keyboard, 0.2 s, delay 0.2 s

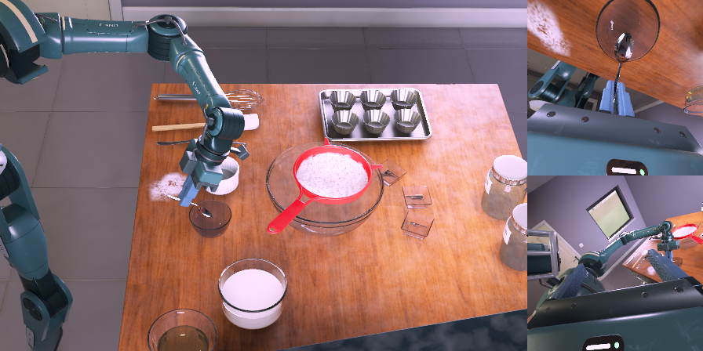R -477 951 1097, 49 7 87, 81 35 -48, 110. L -149 1328 1313, -43 89 -14, 28 -1 -96, 6. Camera 1442, 1 69 72, 100 -1 0

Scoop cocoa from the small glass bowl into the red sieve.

L> d1 f13 i1 l5 x6
